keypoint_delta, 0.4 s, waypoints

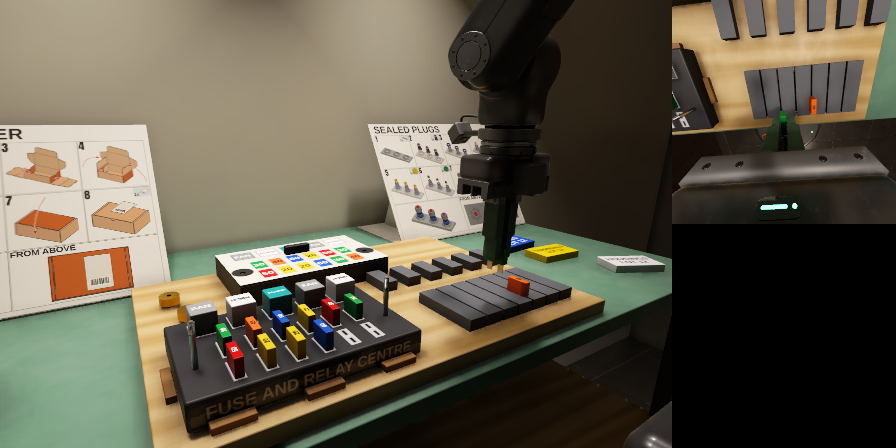R 209 159 492, 0 100 0, 87 0 49, 8. Camera 270, 0 25 97, 100 0 0

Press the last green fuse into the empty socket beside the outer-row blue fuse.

R365472420507500504494500496
